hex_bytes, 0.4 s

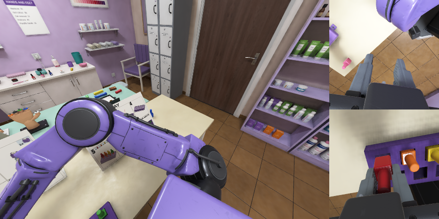R -357 564 -15, 0 100 1, 69 -1 73, 27. L -385 298 -107, 0 100 0, 99 0 -12, 36. Base. Head -62 39. Camera 1459, 0 63 78, 100 0 0

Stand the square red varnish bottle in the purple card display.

7FF7FC80E7FF7EB80FCEF8008008008008008009E0800800800800800
